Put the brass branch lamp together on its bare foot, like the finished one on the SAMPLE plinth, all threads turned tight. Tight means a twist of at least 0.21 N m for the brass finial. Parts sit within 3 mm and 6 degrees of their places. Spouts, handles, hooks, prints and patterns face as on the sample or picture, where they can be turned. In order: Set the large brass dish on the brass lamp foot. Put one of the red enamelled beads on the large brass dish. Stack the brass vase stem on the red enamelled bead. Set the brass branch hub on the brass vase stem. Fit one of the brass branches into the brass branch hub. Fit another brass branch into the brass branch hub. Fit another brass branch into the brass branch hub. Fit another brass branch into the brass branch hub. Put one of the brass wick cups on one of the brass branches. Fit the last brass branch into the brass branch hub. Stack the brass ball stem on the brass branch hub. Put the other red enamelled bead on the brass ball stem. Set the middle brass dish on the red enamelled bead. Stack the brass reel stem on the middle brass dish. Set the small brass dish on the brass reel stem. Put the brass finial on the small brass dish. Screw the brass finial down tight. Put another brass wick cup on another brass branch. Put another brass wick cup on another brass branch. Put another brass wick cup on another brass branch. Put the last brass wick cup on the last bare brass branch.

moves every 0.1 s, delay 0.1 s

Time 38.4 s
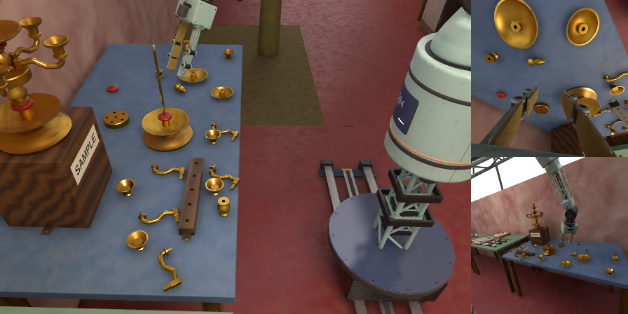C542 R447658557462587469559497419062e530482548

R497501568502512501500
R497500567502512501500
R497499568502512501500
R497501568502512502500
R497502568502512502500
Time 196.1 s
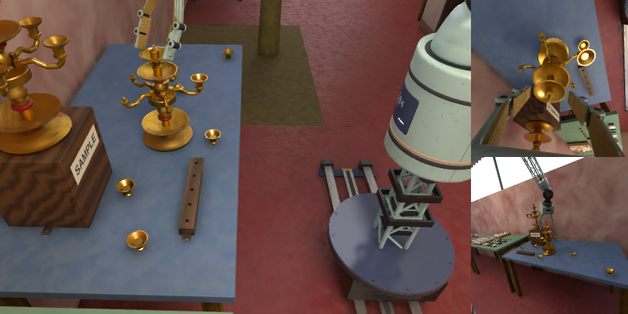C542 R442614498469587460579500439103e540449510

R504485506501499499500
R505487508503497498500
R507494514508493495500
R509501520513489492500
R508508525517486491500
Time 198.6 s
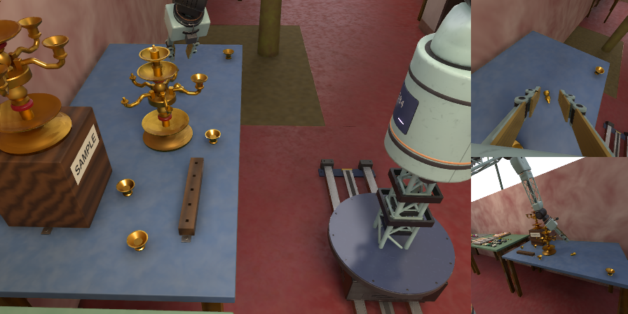C542 R451647557474578557591501541052e518472500

R496525512510488505500
R496527512511488506500
R495531512512487508500
R494535510512486509500
R494531508509489508500
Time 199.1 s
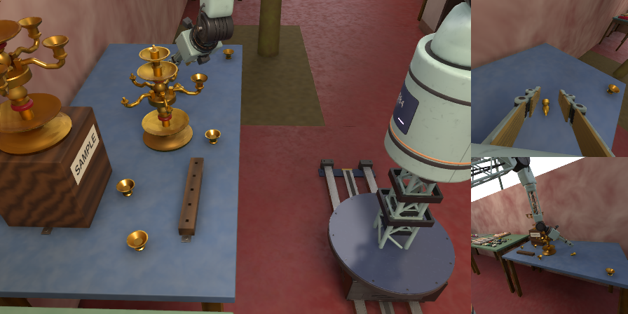C542 R448661564454564562580499560052e508491507

R496524504505492506500
R498515502502496504500
R499509502501498502500
R500504501
hold
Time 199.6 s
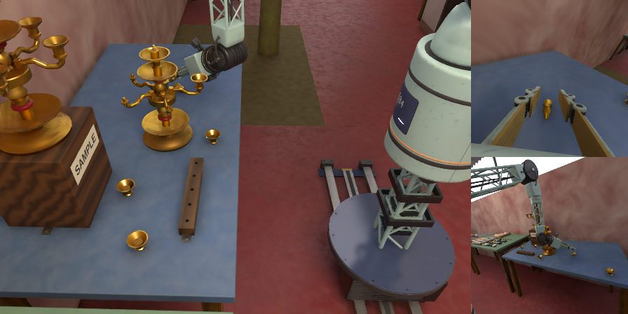C542 R446672567442553561572500569052e502509513

R500501500
hold
hold
hold
R499505502
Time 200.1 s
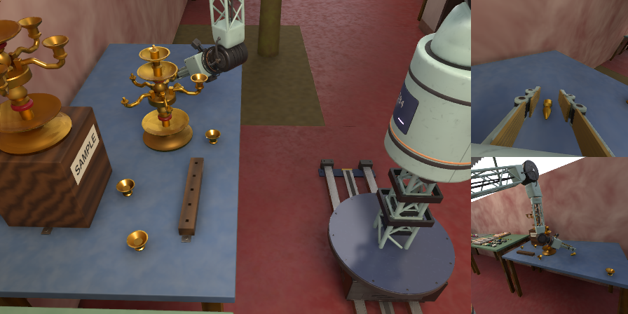C542 R446673567441553561572500569052e502510514

R498512504
R496521506500501500500
R494525506
R494523505
R496517504
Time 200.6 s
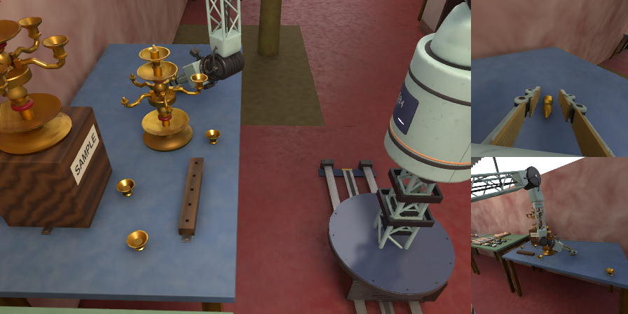C542 R444682570442553562573500568052e499518515

R498511502
R499507502
R499503501
hold
hold
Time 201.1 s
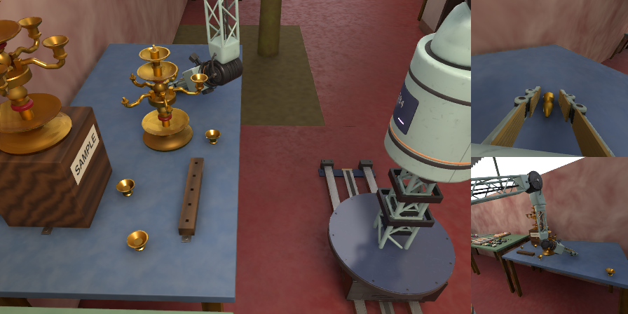C542 R443687571442553562573500568052e498524517

hold
R500500500500500500460
R500500500500500500460
R500500500500500500460
R500500500500500500461
hold
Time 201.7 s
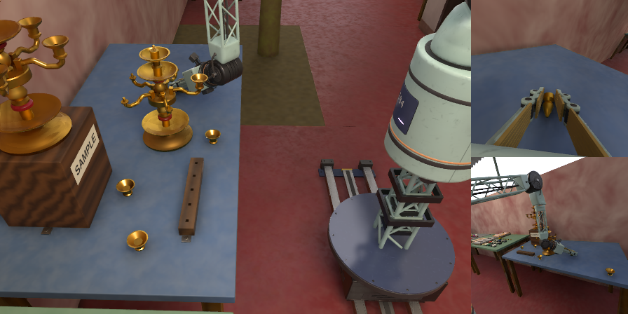C542 R443687571442553562573500569029e498524517

hold
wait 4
R500494500
R501486500
R505476498498502498500
R508469497496504496500
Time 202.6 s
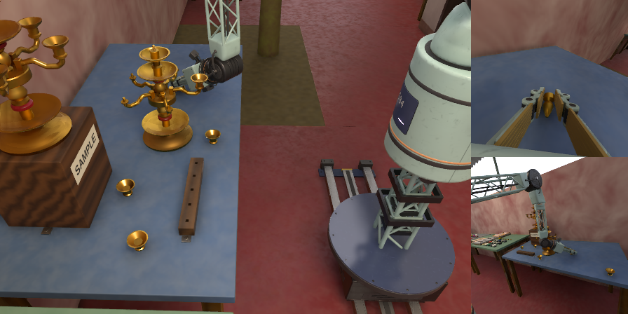C542 R443683571442553562573500568029e499522517

R512464494493507493500
R515461491490509491500
R515462488490511490500
R511466487490511492500
R507469486491512493500
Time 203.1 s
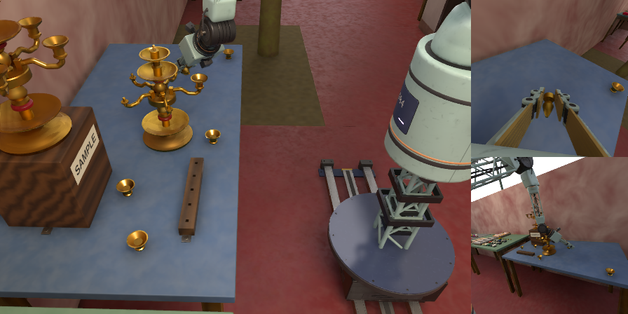C542 R450664566459569560582500557029e508493511

R506470486491512494500
R504473485492511496500
R502476486492511497500
R502477486492511498500
R501477485492511498500
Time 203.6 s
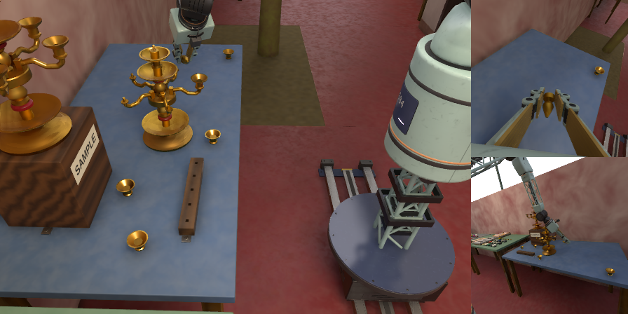C542 R453649558477580555592500539029e517474503

R500477484492511498500
R500478483491511499500
R500478483490511499500
R499478483490511499500
R498479481489512499500
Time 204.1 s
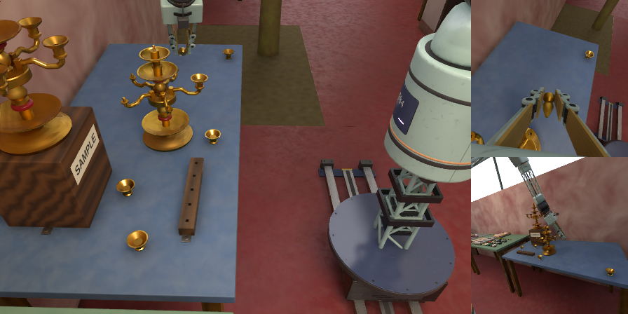C542 R454637549489589545598503518029e524463500

R498478480488512500500
R497477479487512501500
R498477478485512501500
R496477476483513501500
R495475474482513501500
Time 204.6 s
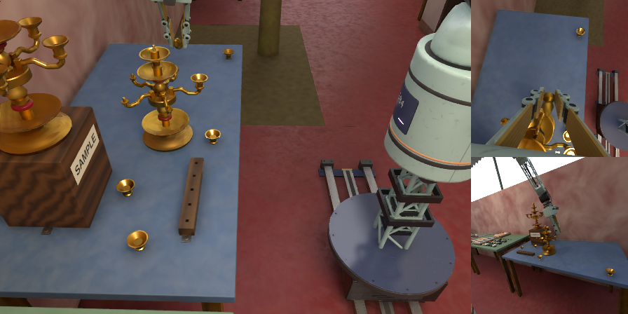C542 R453625538497597525600505494029e531455500

R494475472480513502500
R494475470478514504500
R493475469477515505500
R492476467477514507500
R491477466476514508500
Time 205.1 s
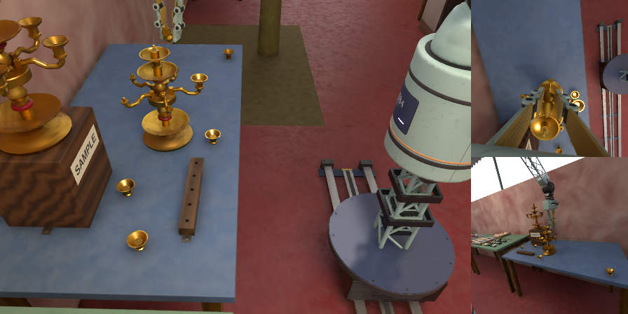C542 R449611521492599492594504466029e539448505

R492479467476514508500
R491483469478513509500
R492486471480511509500
R494493477484509509500
R495500483487507507500
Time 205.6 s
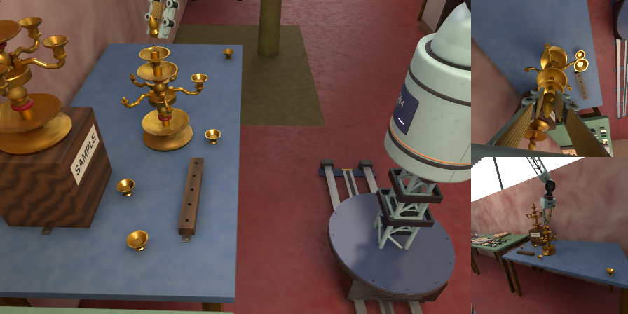C542 R445602504472588461582502444029e546443510

R496505490492505504500
R499506497
R500504500
R500501500499500500500
R500500500
